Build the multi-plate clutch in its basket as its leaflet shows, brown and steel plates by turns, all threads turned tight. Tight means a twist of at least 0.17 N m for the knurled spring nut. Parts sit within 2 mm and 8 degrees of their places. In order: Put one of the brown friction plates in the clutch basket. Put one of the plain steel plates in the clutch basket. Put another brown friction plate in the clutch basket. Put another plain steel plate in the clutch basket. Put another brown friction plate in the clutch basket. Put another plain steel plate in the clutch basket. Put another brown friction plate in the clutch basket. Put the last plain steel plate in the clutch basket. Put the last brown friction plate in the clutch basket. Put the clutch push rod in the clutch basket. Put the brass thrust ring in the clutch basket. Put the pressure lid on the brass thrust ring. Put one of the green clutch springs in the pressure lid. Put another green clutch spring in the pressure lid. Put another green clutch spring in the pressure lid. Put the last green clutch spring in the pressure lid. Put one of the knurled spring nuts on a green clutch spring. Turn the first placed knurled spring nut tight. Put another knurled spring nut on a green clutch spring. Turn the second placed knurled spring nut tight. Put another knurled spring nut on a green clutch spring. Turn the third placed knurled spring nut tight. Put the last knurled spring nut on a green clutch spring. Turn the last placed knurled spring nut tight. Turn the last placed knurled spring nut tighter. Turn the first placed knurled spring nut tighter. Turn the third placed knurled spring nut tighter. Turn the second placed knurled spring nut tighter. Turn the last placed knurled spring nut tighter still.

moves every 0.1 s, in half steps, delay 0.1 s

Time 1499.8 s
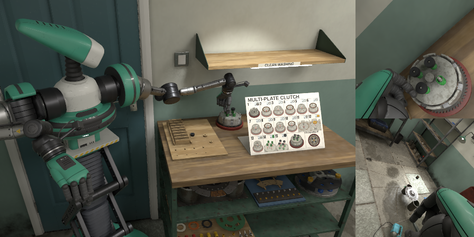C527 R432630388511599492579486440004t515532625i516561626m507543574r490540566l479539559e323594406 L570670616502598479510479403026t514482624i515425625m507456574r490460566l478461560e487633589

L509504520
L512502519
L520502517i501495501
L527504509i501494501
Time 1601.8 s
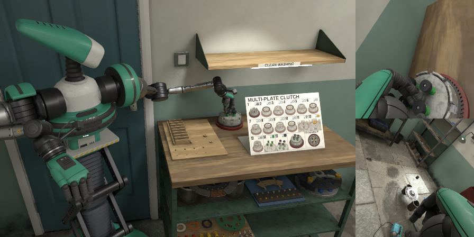C527 R433630388511599492579486440004t515532625i516561626m507543574r490540566l479539559e323594406 L574673624500600500431500428019t515471625i524437626m506437625r490460566l479461560e471635601

Lt502483495i499508497m500506497r500500499l500499499
Lt503467487i497515494m499512493r500500497l500500498
Lt506457479i496521491m499517490l500500497
Lt506459480r500500497l501500497
Lm499517491r499500497
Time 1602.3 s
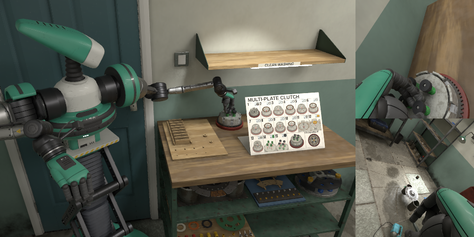C527 R433630388511599492579486440004t515532625i516561626m507543574r490540566l479539559e323594406 L574674624500600500431500428015t514469624i523439625m506440625r491460563l479461557e471635601

Ll501499498
Lr500500497l500500498
hold
L501498498500504500500r500499497l500500498
L501498498500518500500
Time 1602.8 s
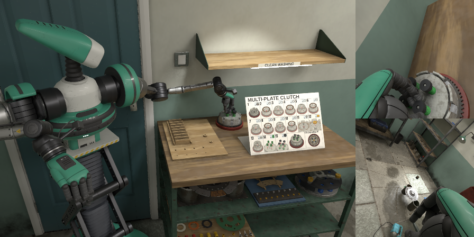C527 R433630388511599492579486440004t515532625i516561626m507543574r490540566l479539559e323594406 L574674624500600500431500428015t514469624i523439625m507440625r490460559l479461554e471635601

L501500498500534500500
L501500498500544500500r500499499l500499499
L501498498498546499500
L501500498497544501500
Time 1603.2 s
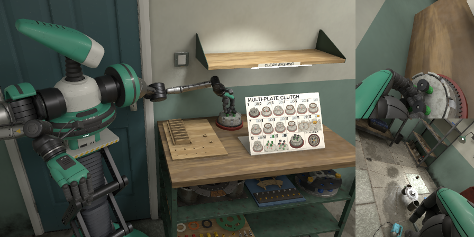C527 R432630388511599492579486440004t515532625i516561626m507543574r490540566l479539559e323594406 L574674624500600501417500444015t514469624i523439625m507440625r490459557l479460552e469636602

L499500497500542500500r499499499l500499499
L500498496500528500500
hold
hold
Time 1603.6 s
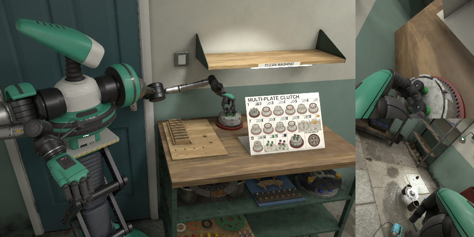C527 R433630388511599492579486440004t515532625i516561626m507543574r490540566l479539559e323594406 L574674625500600500405501468015t515469624i522438626m507440625r490458556l478459551e467636603

hold
L500500496500518500500
L499500497499534502500
L499500497499542502500
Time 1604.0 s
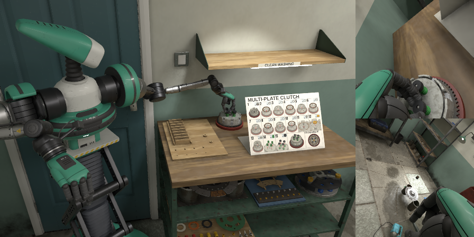C527 R433630388511599492579486440004t515532625i516561626m507543574r490540566l479539559e323594406 L574674625501600500404501473015t515469624i522438626m507440625r490457556l478458551e467636603

L500500496500542500500
L500500496500528500500
Lt502461480i498523490
hold
